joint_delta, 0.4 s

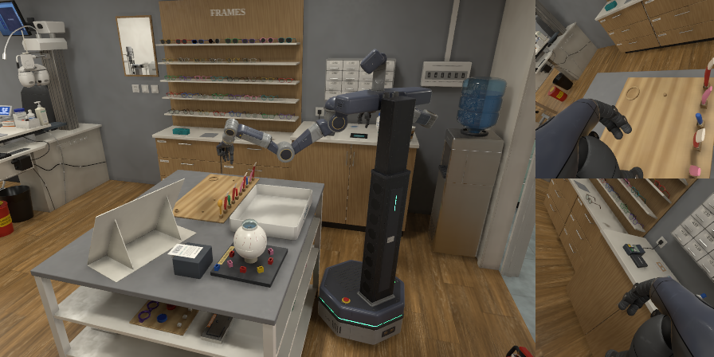R joints 78 76 -71 130 54 -85 50, 430 -271 1131, 15 -2 -99, 98 -10 15, 54, tips 15 12 125, 24 81 125, 6 81 126, -10 41 66, -21 39 60. L joints 69 63 1 51 33 -98 -55, 374 687 1055, -1 -5 -100, -100 -8 2, 45, tips 15 -17 124, 24 -77 125, 6 -77 125, -10 -40 66, -21 -39 60. Torso joints 658. Base. Camera -1363 1289 1688, 84 -40 -38, -44 -90 -2

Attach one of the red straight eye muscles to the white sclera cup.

R500500500500500500500501t500500500i500500500m500501500l500500500 L482486486459550461357501t500500500i500500500l500500500 B500500500
